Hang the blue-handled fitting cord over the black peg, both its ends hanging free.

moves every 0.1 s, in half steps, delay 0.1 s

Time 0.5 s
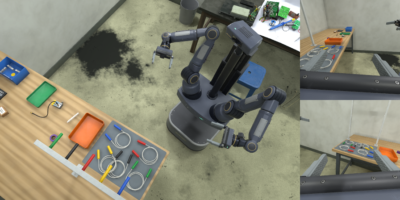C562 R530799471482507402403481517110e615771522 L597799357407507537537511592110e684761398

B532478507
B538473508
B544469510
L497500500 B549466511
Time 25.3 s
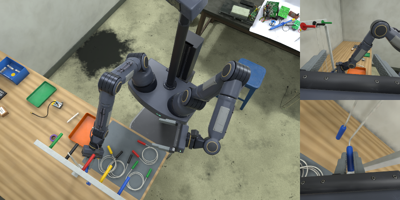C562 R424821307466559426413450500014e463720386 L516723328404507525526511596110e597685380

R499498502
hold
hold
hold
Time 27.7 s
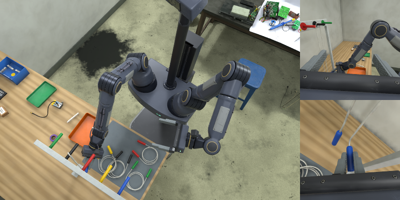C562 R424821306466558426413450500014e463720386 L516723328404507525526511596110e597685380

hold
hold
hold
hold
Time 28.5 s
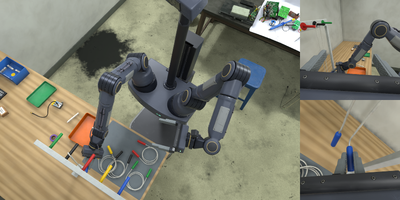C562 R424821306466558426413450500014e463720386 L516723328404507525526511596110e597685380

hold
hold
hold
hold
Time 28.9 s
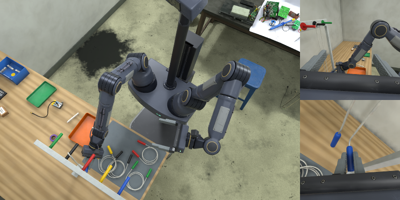C562 R424821306466559426413450500014e463720386 L516723328404507525526511596110e597685380

hold
hold
hold
hold
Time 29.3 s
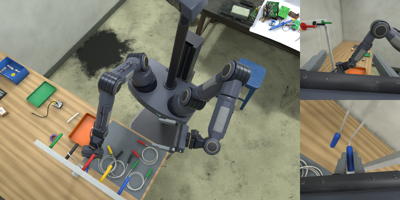C562 R424821306466559426413450500014e463720386 L516723328404507525526511596110e597685380

hold
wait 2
R500498503500500500526
hold
hold
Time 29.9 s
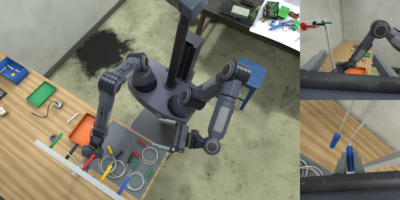C562 R424821307466559426413450500014e463720386 L516723328404507525526511596110e597685380

hold
hold
hold
R504496508500500500503
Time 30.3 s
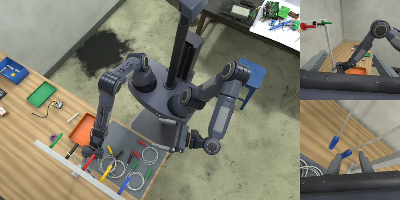C562 R424821307466559426413450500040e463720386 L516723328404507525526511596110e597685380

R512494527
R520490549500500500505
R529484571501500498500e508462526
R530476585501502496526e506452538
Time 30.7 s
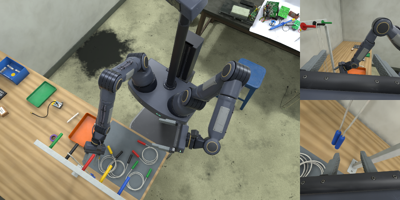C562 R427820314466559427413450500048e463717388 L516723328404507525526511596110e597685380

R528468591500504490500e496446550
R522462588499506484537e485444565
R516460581501506483500e479446572
R511464567501506483521e480456568
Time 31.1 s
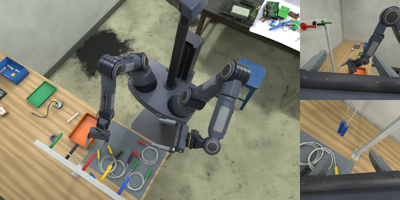C562 R433813332469561428409458503096e463705399 L516723328404507525526511596110e597685380

R509470550501506486500e486466557
R505480532500504490500e490480538
R502490517e496492518
R501496506e498498506
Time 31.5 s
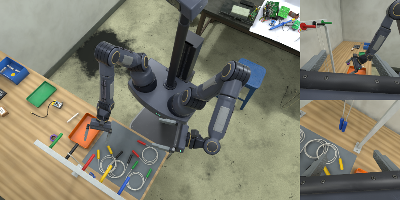C562 R435807342472564429406466506109e460697411 L516723329404507525526511596110e597685380

hold
hold
hold
hold
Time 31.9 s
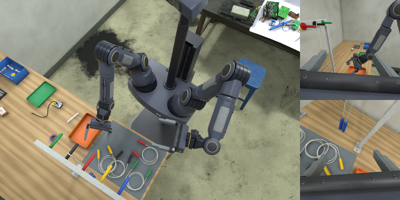C562 R435807342472564429406466506109e460697412 L516723328404507525526511596110e597685380

hold
hold
hold
hold
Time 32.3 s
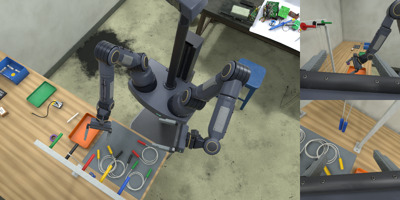C562 R435807342472564429406466506109e460697412 L516723328404507525526511596110e597685380

hold
hold
hold
hold
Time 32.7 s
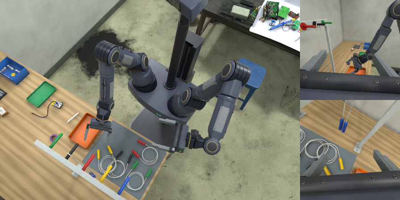C562 R435807342472564429406466506109e460697412 L516723328404507525526511596110e597685380

hold
hold
hold
hold
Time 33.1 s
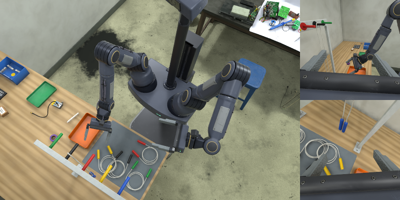C562 R435807342472564429406466506109e460697412 L516723328404507525526511596110e597685380

hold
hold
hold
hold
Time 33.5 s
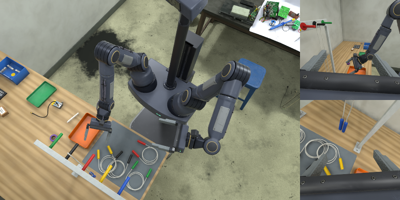C562 R435807342472564429406466506109e460697412 L516723328404507525526511596110e597685380

done
